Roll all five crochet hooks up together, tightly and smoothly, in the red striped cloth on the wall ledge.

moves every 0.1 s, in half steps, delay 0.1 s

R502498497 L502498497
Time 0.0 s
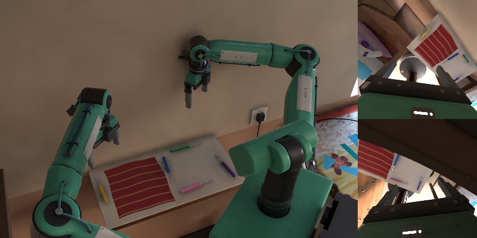C541 R520723539500600500554501584110e613682540 L444722462500600499553501585110e438679370

B499500495
B498500481
B496501464
B494501448
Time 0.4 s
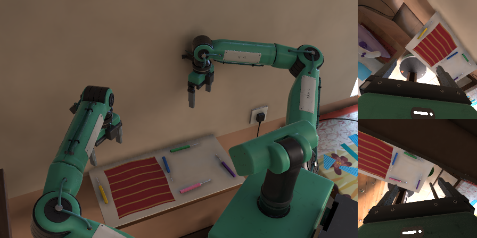C541 R529723541500600500558500581110e622682537 L449722468500600499558500582110e438679377

B492501438
R502496496 L502498496 B491501433
B492502435
B493502442
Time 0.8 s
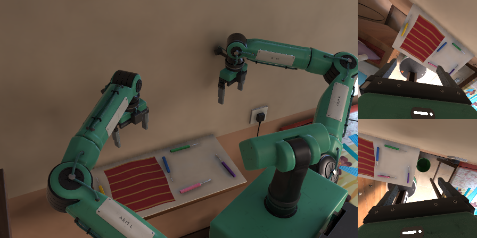C541 R562723544499600499572501569110e652682523 L470722488500600499572501569110e441679400

B495501456
B497500473
hold
hold
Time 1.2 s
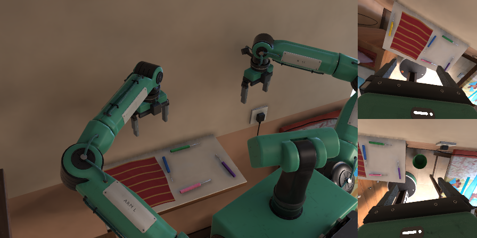C541 R577723544499600500578501562110e664682515 L480722495500600499578501563110e443679411

hold
hold
hold
hold
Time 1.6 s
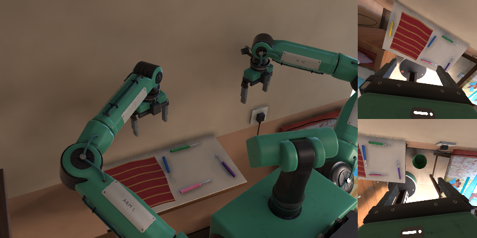C541 R576723544499600500578501563110e664682515 L479722495500600499578501563110e443679410

hold
hold
E505500
E526498
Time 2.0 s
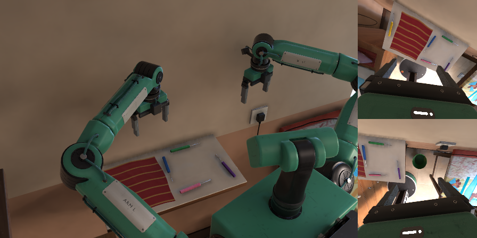C541 R576723544499600500578501563110e664682515 L479722495500600499578501563110e443679410

E557496
E587494
E601494
E593494
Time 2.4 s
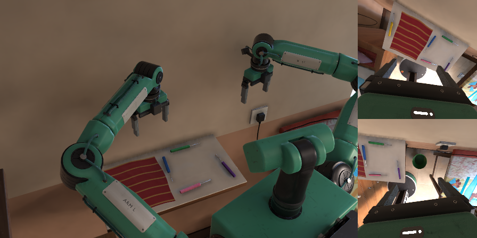C541 R576723544499600500578501563110e664682515 L479722495500600499578501563110e443679410

E564496
hold
hold
hold
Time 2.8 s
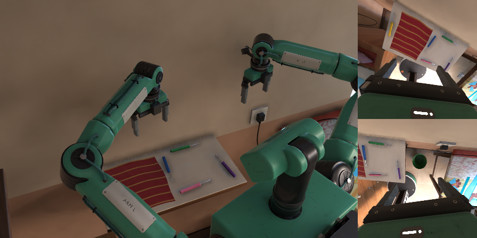C541 R576723544499600500578501563110e664682515 L479722495500600499578501563110e443679410

hold
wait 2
L489504485500504500460
L476512469500508500460
L453524447500514500460
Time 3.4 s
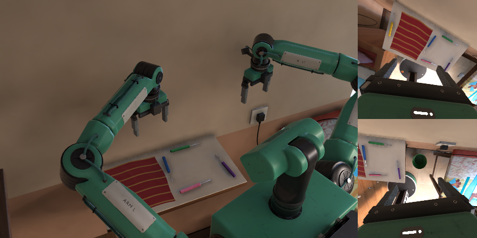C541 R576723544499600499578501563110e664682515 L478723494500600499579501561089e441680408

L436534427501520498460
L423542414501526498467e440534410
L418546407500528500500e445534404
L418546407500528503500e452536402
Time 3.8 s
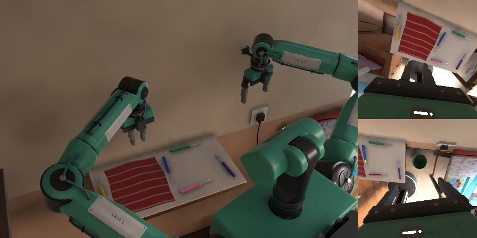C541 R576723543499600500578501563110e664682515 L464731479500600500588500548026e429687390

L420546409500528500500e458542401
L423544411500526500500e466540403
L429540419500524500500
L445530438500518500500
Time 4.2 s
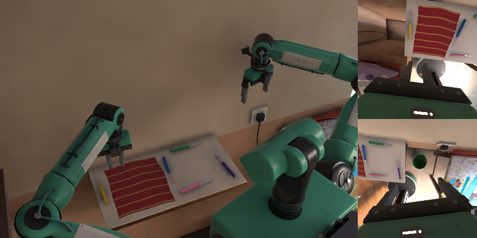C541 R576723544499600500578501563110e664682515 L448741460500600500595500530026e422695369

L467516462500510500500
L486506483499504502500
L498500493499502502500
hold
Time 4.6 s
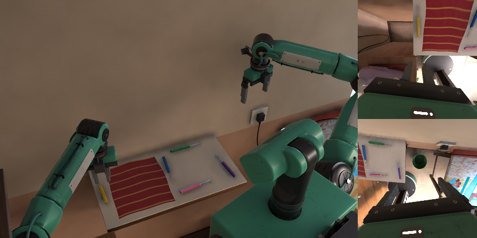C541 R576723543500600500578501563110e664682515 L442744453500600500597500523026e420697363

L501498498
hold
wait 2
L501498496
hold
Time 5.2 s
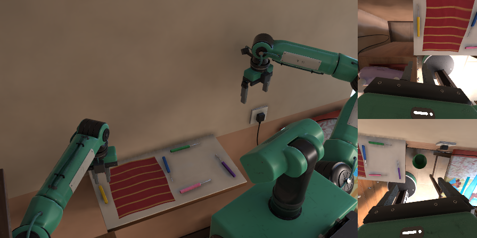C541 R576723543500600500578501563110e664682515 L442744453500600500597500523026e420697363

hold
hold
R505498488 L501498498
R511498475
R518498460
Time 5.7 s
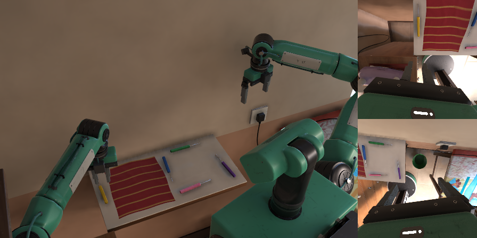C541 R577723542500600500578501563110e666683514 L442744453500600500597500523026e420697363

R523498448
R519498453
R514498468
R506498484
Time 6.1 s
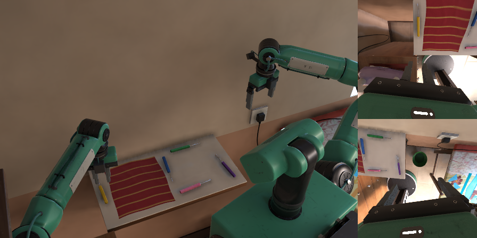C541 R580723533499600500578501563110e670686512 L442744453500600500597500523026e420697363

hold
hold
hold
hold
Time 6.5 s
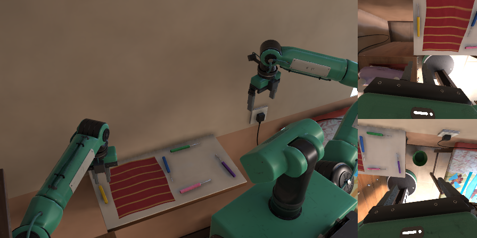C541 R581723532500600500578501563110e671686512 L442744453500600500597500523026e420697363

hold
R503496497
R502496494
hold
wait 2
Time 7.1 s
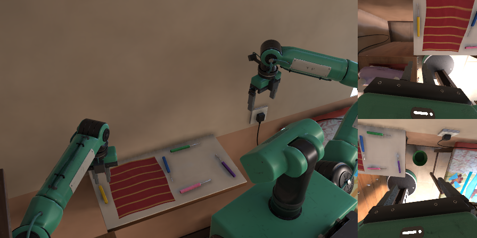C541 R581722532500600500578501563110e671686512 L442744453500600500597500523026e420697363

hold
R498498496
R492500494497504503500e497492500
R485504487495508506500e497492500
R474506481492512512500
R465508473488514514500
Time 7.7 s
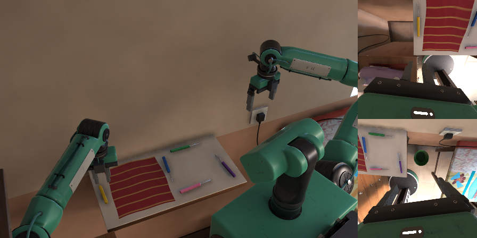C541 R579723530496600497580505559110e670685512 L442744453500600500597500523026e420697363

R458508469484518516500
R450508463480524520500
R442506457476530522500e492500506
R435502450469534524500e489498507
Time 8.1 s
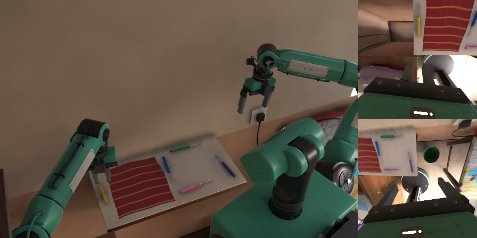C541 R569725524482598487587522545110e669686514 L442744453500600500597500523026e420697363

R429498445462540523500
R424494441455546522500
R421486438449548520500
R418478439442554519500
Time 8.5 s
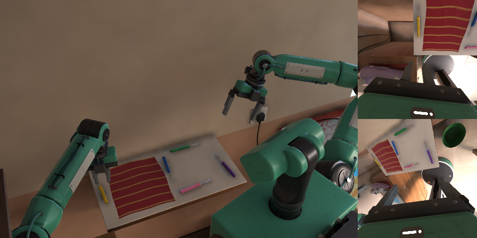C541 R553725513461587469590543508110e666687516 L442744453500600500597500523026e420697363

R417470443433558517500
R416464450424562512500
R417458461417564508500
R418454473408566503500
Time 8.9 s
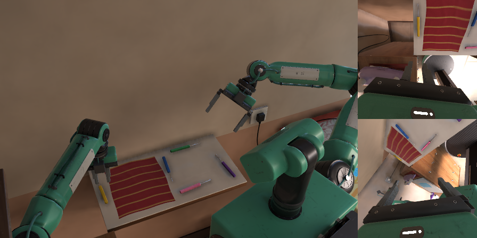C541 R536719502437562453576540449110e663689518 L442744453500600500597500523026e420697363

R422454487402566498500
R429458503396566496500
R435466521390568491500
R441478536384568488500
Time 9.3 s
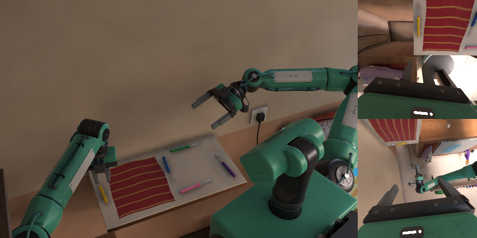C541 R520710501415529457540484410110e660691521 L442744453500600500597500523026e420697363

R449494551381566489500
R457512563378568486500
R469532571374568485500
R481550573375570486500e479526516
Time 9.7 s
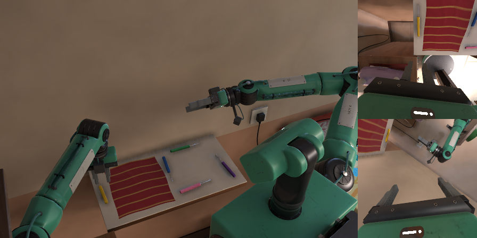C541 R509711513402512486497414448110e656695524 L442744453500600500597500523026e420697363

R495566571377570485500e476520513
R504574564380572487500e473514514
R513582550384574486500e469514515
R523584535389576485500e469510515
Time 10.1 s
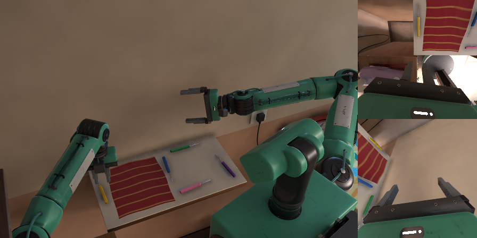C541 R508725527406525521485410540110e651699527 L442744453500600500597500523026e420697363

R530582515396574483500
R535572496408570482500
R538560480416566481500
R540548465427562481500
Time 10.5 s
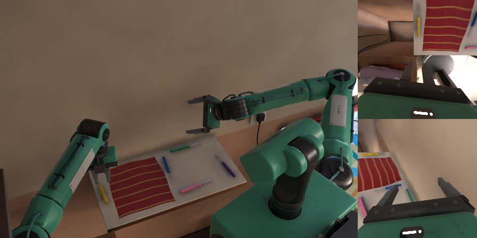C541 R514742529427558536514462591110e645699529 L442744453500600500597500523026e420697363

R542542454434558476500e464498512
R545536447441554474500
R546528442449548473500
R548518441455544473500e466496506
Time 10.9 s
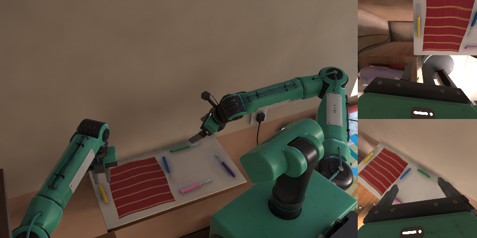C541 R523751520453584527549500587110e638698531 L442744453500600500597500523026e420697363

R548512441462540471500e472500508
R548506443466536472500e472500505
R544502448474532472500e475498505 L501498498
R542498454478526473500e476498503
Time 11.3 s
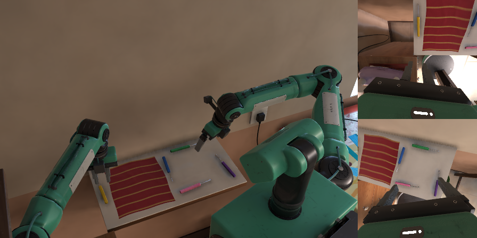C541 R533753508477596513573508568110e633697532 L442744453500600500597500523026e420697363

R538494459482522477500e482500503
R534492463486518480500e485500503
R527494471489514483500e485500503
R521494478492510488500e489498501
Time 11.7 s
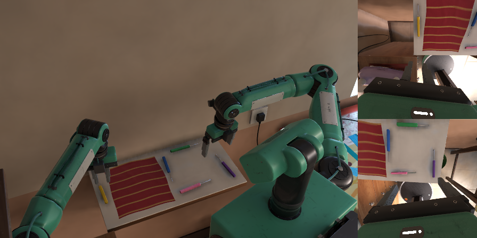C541 R540752499494600503583503555110e630697532 L442744453500600500597500523026e420697363

R514494483495506490500e490500502
R509496489
R504498495498502499500
hold
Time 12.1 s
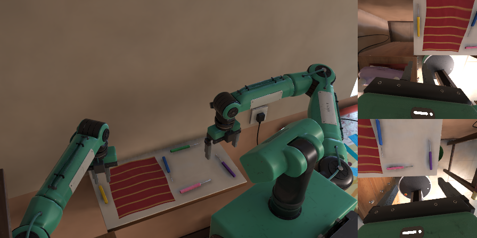C541 R543752497500600500585500552110e629697532 L442744453500600500597500523026e420697363

R501498498500500500500
hold
R503502500500500500460 L500500500
R506512505500500500460 L499510504500498500500
R511528512500500500460 L496526515500496500500
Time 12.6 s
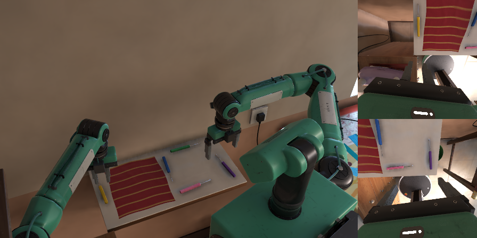C541 R543752497500600500586500552097e630698532 L441744453500600500597500523026e420698363

R519556524500502500460 L490550531500492500500
R528578535500502500460 L485570542500490500500
R533594541500502500479 L483586551500488500500e501530548
R535598543 L479594556502486501500e503534552
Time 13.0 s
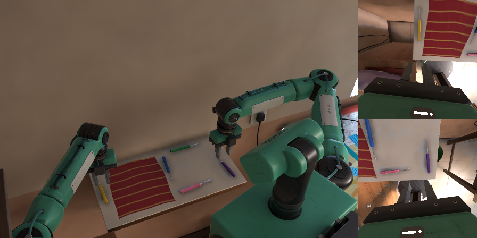C541 R547765503500600500586500551026e637706532 L439756460500600500596500529026e420703371

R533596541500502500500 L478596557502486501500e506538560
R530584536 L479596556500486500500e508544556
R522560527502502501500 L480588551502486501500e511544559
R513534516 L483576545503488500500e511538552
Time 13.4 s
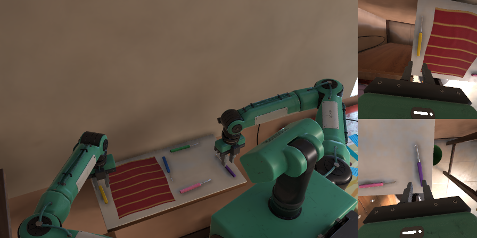C541 R554785511501600499587500550026e644714531 L434777472500600499592500538026e422711382

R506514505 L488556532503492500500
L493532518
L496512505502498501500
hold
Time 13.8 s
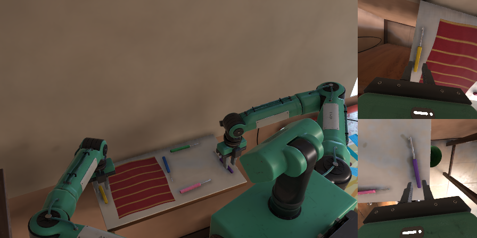C541 R555788513500600500587500549026e645715531 L432788478500600500590500543026e423715387

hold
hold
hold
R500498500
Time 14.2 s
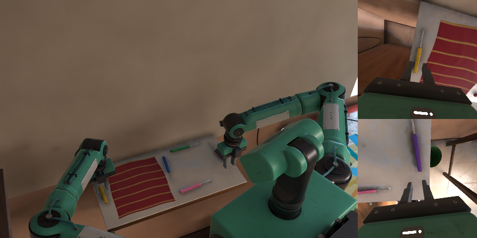C541 R555788513500600500587500549026e645715531 L432788478500600500590500543026e423715387

R497500513 L501498498
R490500533
R482500561e486494504
R477500580
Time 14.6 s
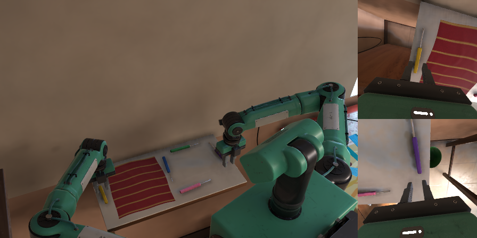C541 R553788518500600500587500549026e644715531 L432788478500600500590500543026e423715387

R479500571
R487500547
R495498522
R499498507
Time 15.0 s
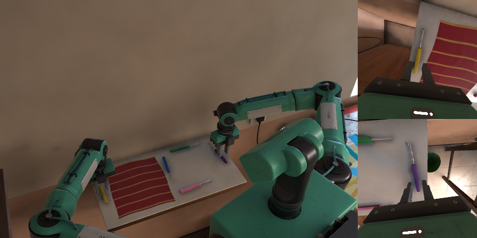C541 R549788531500600500587500549026e641715532 L432788479500600500590500543026e423715387

hold
hold
R500500497 L500502500
R498510499 L500512500
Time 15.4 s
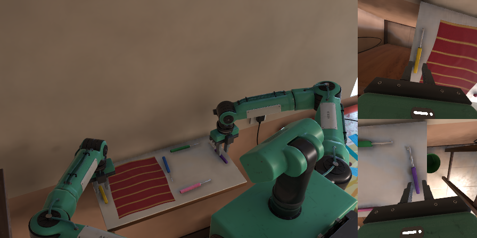C541 R549789532500600500587500549026e641715532 L432788479500600500590500543026e423715387

R497520500500502500500 L500524497
R497526500 L500530497
R496524502500502500500 L498528499
R497518500 L500518500
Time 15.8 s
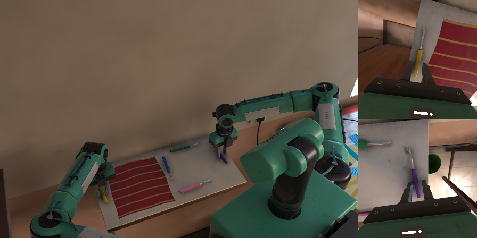C541 R548794532500600500588500548026e640717532 L432794479500600500590500543026e423718388

L501510498
R501504498 L501502498
L500502497
L498502499
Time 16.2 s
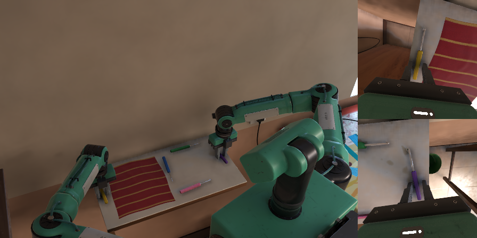C541 R548794532500600500588500548026e639718532 L432795479500600500590500543026e423719388

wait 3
L501498498
L501500498
L501504498
L501504498
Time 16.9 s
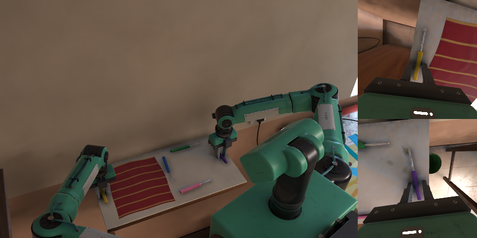C541 R548794532500600500588500548026e639718532 L432796479500600500590500543026e423720388

L501506498
hold
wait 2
R500496497 L500496500
R500490494501502498500 L502490501500502497500
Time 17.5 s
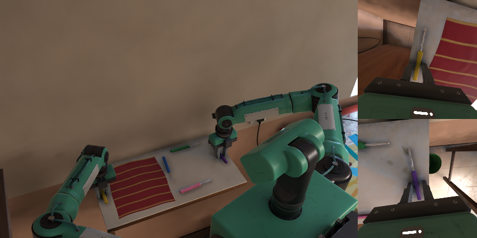C541 R548794532500600500588500548026e639718532 L432796479500600500590500543026e423720388

R500488494 L502488501
L501492498500500500500
hold
hold
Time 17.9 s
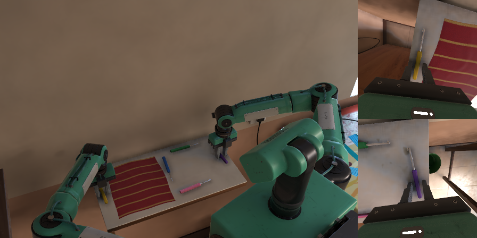C541 R548793532501600500588499547026e639717532 L432795479500600500590500543026e423719388

R500498500
hold
hold
R500498500
hold
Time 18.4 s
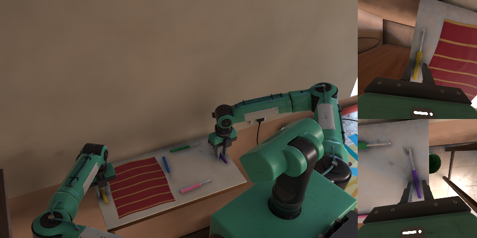C541 R548793532501600500588499547026e639717532 L432795479500600500590500543026e423719388

hold
hold
R500498497500500500482 L501498498500500500482
hold
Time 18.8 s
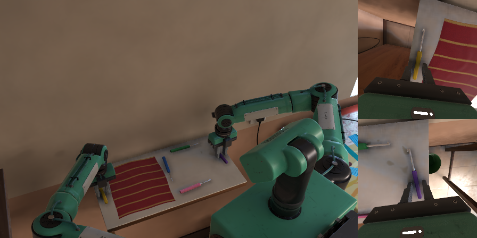C541 R548793532501600500588499547014e639717532 L432795479500600500590500543012e423719388

hold
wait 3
R501490498 L500494497
R501474498 L500484497
R485458490500492500500 L500476497
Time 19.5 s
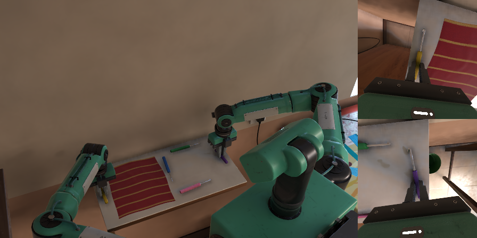C541 R548792532501600500588499547011e639716532 L432794479500600500590500543011e423719388

R454452474500476500500 L501474498
R420462458500460500500e419482515 L500482497
R393480446500448500500e388488515 L500492497
R379494439500440500500e369496510 L500498497
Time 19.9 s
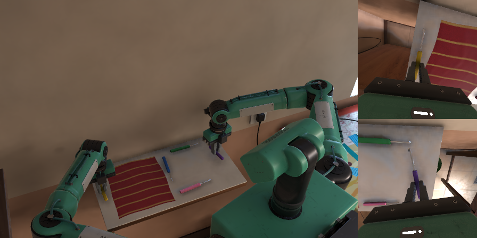C541 R536784526500600500577500564011e625713535 L432790479500600500590500543011e423717388

R376500437501438498500e358504500
R376498437500436500500e359502490
R377500435500436500500
R377500435500438500500
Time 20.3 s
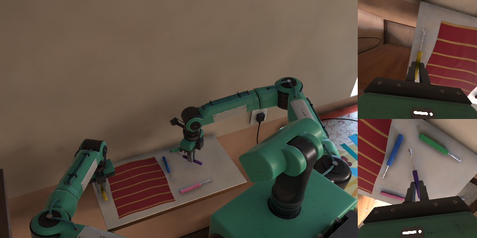C541 R510784513501600500540500592011e596713533 L432790479500600500590500543011e423717388

R375498437499438502500
R375498437500438503500e374508454
R378500436502438501500e373506442
R387508441502442501500e384516439
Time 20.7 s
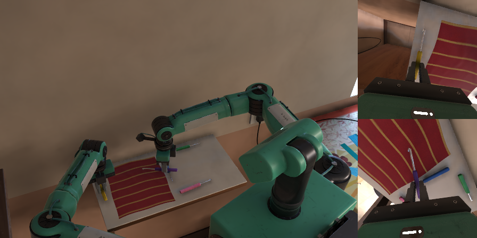C541 R483784500501600500496500600011e569715524 L431790479500600500590500543011e423717388

R405526451500452500500e404528440
R435538469499466502500e434532454
R472540487
R499532502
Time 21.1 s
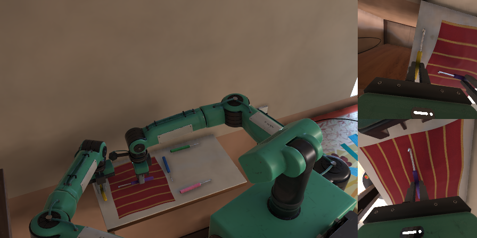C541 R465790490501600500465501594011e554720514 L431790479501600500590500543011e423717388

R507514504502500501500
hold
R503500500
hold
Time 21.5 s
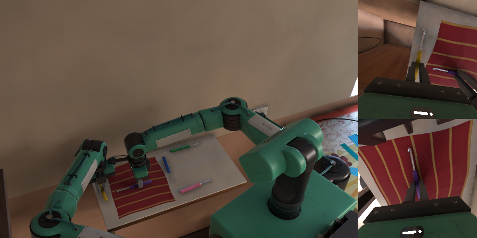C541 R466793491501600500465500594011e554721514 L432790479501600500590500543011e423717388

R503500500500500500512
hold
hold
hold
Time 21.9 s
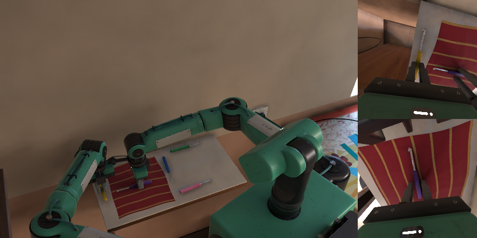C541 R466793491501600500465500594023e554721514 L431790479501600500590500543011e423717388

R503490500
R503474500
R512458510502500501500
R531450531503500503500
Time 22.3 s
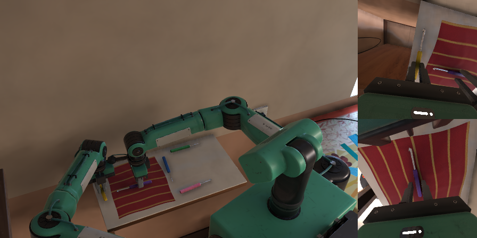C541 R466789491501600501465499594023e555719515 L431790479501600500590500543011e423717388

R553456558507500504500e559470539
R575476582512498505500e578472547
R589492596512498505500e595484552
R595500601512498505500e601494548
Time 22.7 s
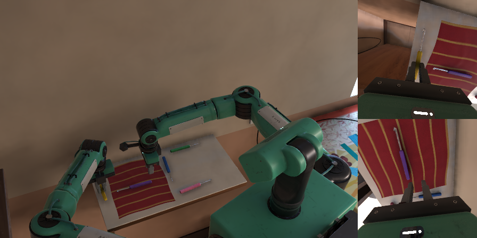C541 R480783507497600508464492593023e572714525 L432790479501600500590500543011e423717388

R591496600512498505500e600490540
R590498597515498504500e601490533
R586498596515498504500e596494526
R580504588512498505500e588500520
